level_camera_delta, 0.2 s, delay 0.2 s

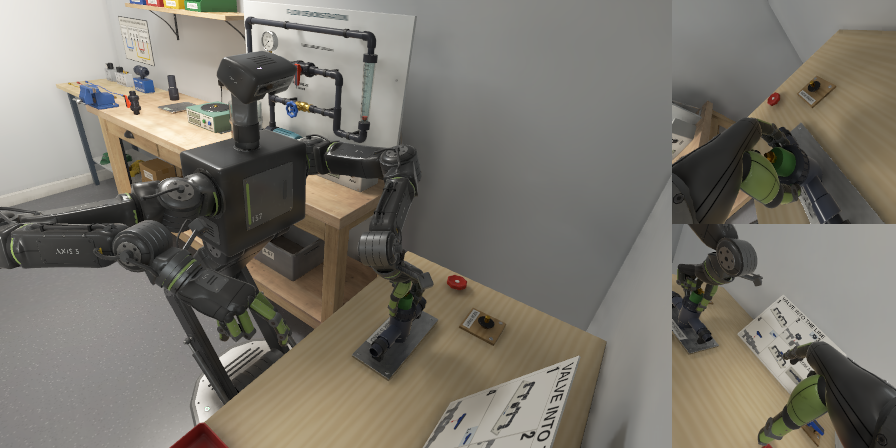R -110 490 449, 33 94 -10, 90 -35 -27, 96, tips 15 -12 123, 24 105 124, 6 106 125, -10 40 66, -21 39 59. L 189 605 662, 0 100 0, -73 0 -69, 53, tips 13 -12 124, 24 -79 126, 6 -79 125, -10 -43 56, -22 -42 51. Base. Camera 713, 3 51 86, 100 -5 0

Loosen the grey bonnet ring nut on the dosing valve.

R500500499500500500500t500500500i499500500m500500500r500500500l500500500 L500501499501483500486t501497500i500501500m500501500r500500500l500500500 B500500500
